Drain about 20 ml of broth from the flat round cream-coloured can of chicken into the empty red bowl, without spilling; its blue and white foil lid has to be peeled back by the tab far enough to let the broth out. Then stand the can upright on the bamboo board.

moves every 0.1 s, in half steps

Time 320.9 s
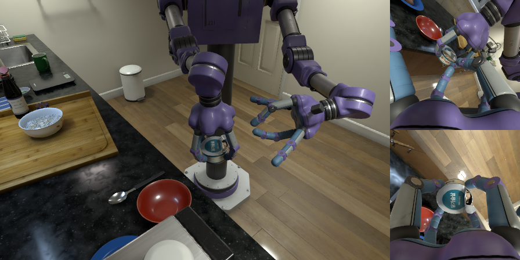C535 R514633408509599511571502430077t500453679i546499679m499550679r450501679 L545614407404529501471404493013t500516679i646500657m500484679r356500660

hold
hold
hold
hold
hold
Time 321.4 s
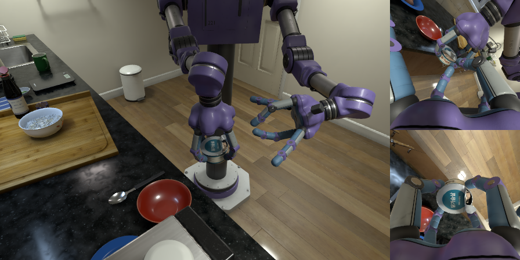C535 R514633408509599511571501430077t500453679i546499679m499550679r450501679 L545614407404529501471404493013t500516679i646500657m500484679r356500660

hold
hold
hold
hold
hold
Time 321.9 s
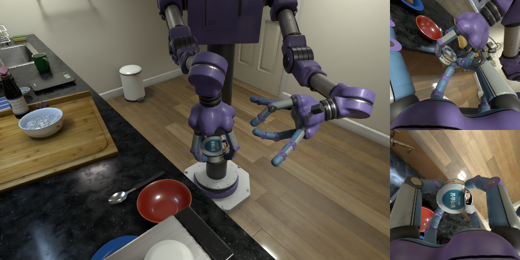C535 R514633408509599511571501430077t500453679i546499679m499550679r450501679 L545614407404529501471404493013t500516679i646500657m500484679r356500660

hold
hold
hold
hold
hold
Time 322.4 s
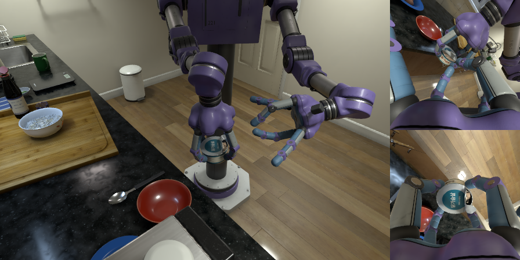C535 R514633408509599511571501430077t500453679i546499679m499550679r450501679 L545614407404529501471404493013t500516679i646500657m500484679r356500660

hold
hold
hold
hold
hold
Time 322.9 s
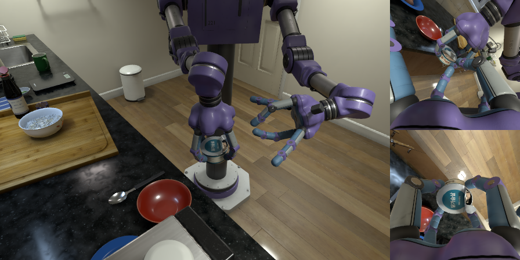C535 R514633408509599511571502430077t500453679i546499679m499550679r450501679 L545614407404529501471404493013t500516679i646500657m500484679r356500660

hold
hold
hold
hold
hold
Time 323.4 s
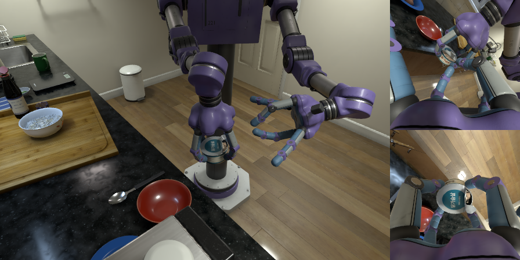C535 R514633408509599511571501430077t500453679i546499679m499550679r450501679 L545614407404529501471404493013t500516679i646500657m500484679r356500660

hold
hold
hold
hold
hold
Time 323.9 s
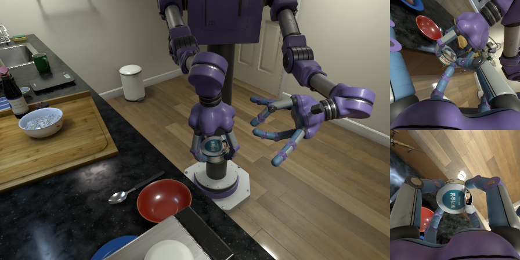C535 R514633408509599511571502430077t500453679i546499679m499550679r450501679 L545614407404529501471404493013t500516679i646500657m500484679r356500660

hold
hold
hold
hold
hold
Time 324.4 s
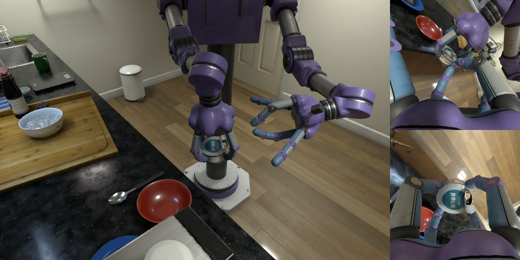C535 R514633408509599511571501430077t500453679i546499679m499550679r450501679 L545614407404529501471404493013t500516679i646500657m500484679r356500660

hold
hold
hold
hold
hold
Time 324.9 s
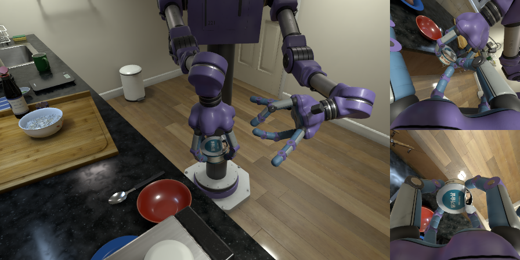C535 R514633408509599511571501430077t500453679i546499679m499550679r450501679 L545614407404529501471404493013t500516679i646500657m500484679r356500660

hold
hold
hold
hold
hold
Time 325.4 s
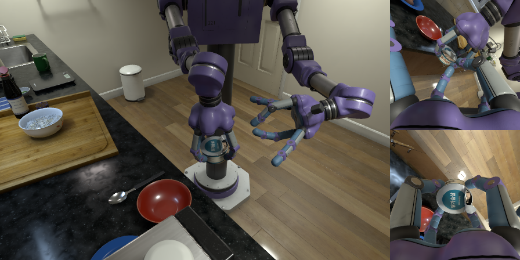C535 R514633408509599511571501430077t500453679i546499679m499550679r450501679 L545614407404529501471404493013t500516679i646500657m500484679r356500660

hold
hold
hold
hold
hold
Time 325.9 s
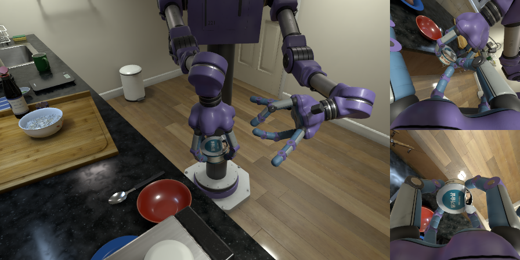C535 R514633408509599511571501430077t500453679i546499679m499550679r450501679 L545614407404529501471404493013t500516679i646500657m500484679r356500660

hold
hold
hold
hold
hold
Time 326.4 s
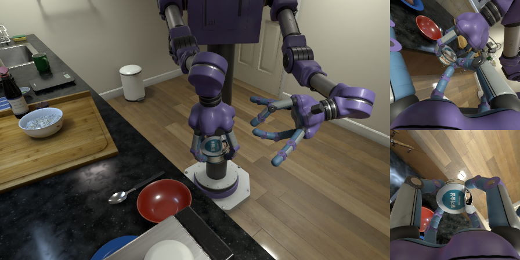C535 R514633408509599511571501430077t500453679i546499679m499550679r450501679 L545614407404529501471404493013t500516679i646500657m500484679r356500660

hold
hold
hold
hold
hold
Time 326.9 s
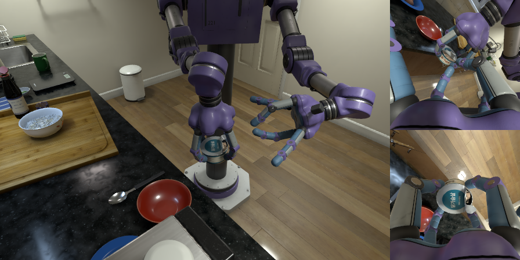C535 R514633408509599511571501430077t500453679i546499679m499550679r450501679 L545614407404529501471404493013t500516679i646500657m500484679r356500660

hold
hold
hold
hold
hold
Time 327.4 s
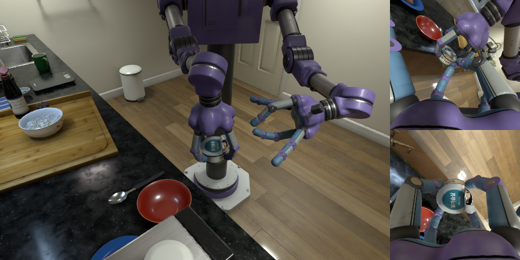C535 R514633408509599511571502430077t500453679i546499679m499550679r450501679 L545614407404529501471404493013t500516679i646500657m500484679r356500660

hold
hold
hold
hold
hold
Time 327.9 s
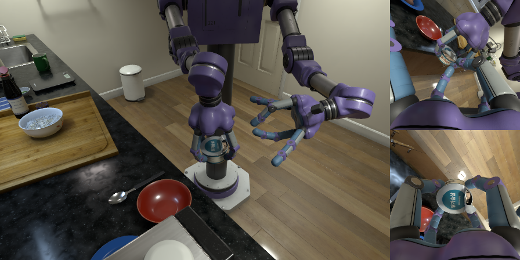C535 R514633408509599511571502430077t500453679i546499679m499550679r450501679 L545614407404529501471404493013t500516679i646500657m500484679r356500660

hold
hold
hold
hold
hold
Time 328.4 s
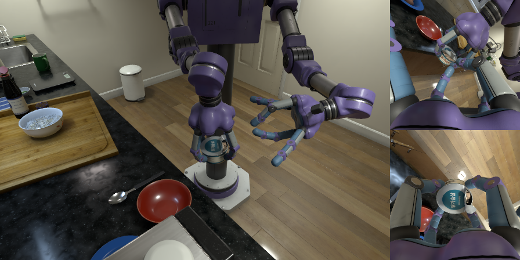C535 R514633408509599511571501430077t500453679i546499679m499550679r450501679 L545614407404529501471404493013t500516679i646500657m500484679r356500660

hold
hold
hold
hold
hold
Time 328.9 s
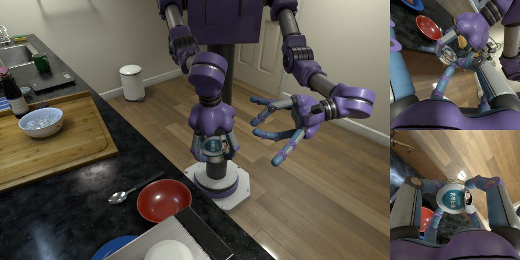C535 R514633408509599511571501430077t500453679i546499679m499550679r450501679 L545614407404529501471404493013t500516679i646500657m500484679r356500660

hold
hold
hold
hold
hold
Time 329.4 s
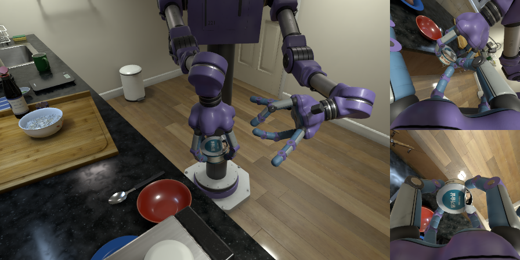C535 R514633408509599511571501430077t500453679i546499679m499550679r450501679 L545614407404529501471404493013t500516679i646500657m500484679r356500660

hold
hold
hold
hold
hold
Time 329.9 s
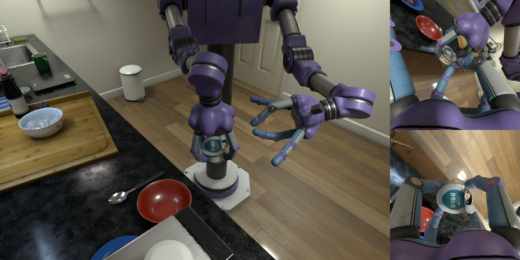C535 R514633408509599511571502430077t500453679i546499679m499550679r450501679 L545614407404529501471404493013t500516679i646500657m500484679r356500660

hold
hold
hold
hold
hold
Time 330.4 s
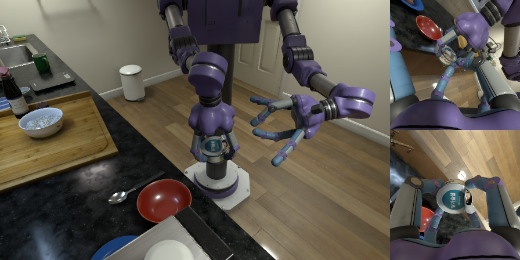C535 R514633408509599511571502430077t500453679i546499679m499550679r450501679 L545614407404529501471404493013t500516679i646500657m500484679r356500660

hold
hold
hold
hold
hold
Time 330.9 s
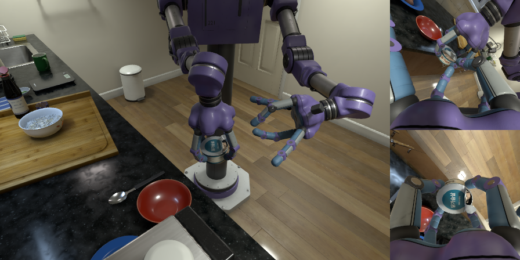C535 R514633408509599511571502430077t500453679i546499679m499550679r450501679 L545614407404529501471404493013t500516679i646500657m500484679r356500660

hold
hold
hold
hold
hold
